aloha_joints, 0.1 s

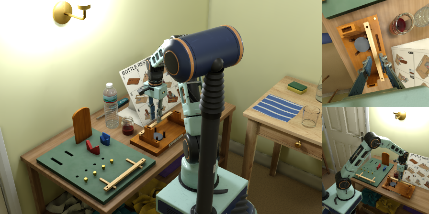R joints 39 36 7 95 -6 50 -119, 469 -291 877, 0 0 -100, 100 0 0, 28. Torso joints 309. Base. Camera -569 975 1964, 53 -66 -53, -78 -62 0
[0.673, 0.624, 0.123, 1.651, -0.098, 0.873, -2.079, 0.20, 0.309, 0.000, 0.000, 0.000]

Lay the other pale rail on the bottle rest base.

[0.656, 0.523, 0.135, 1.698, -0.089, 0.929, -2.055, 0.20, 0.309, 0.000, 0.000, 0.000]
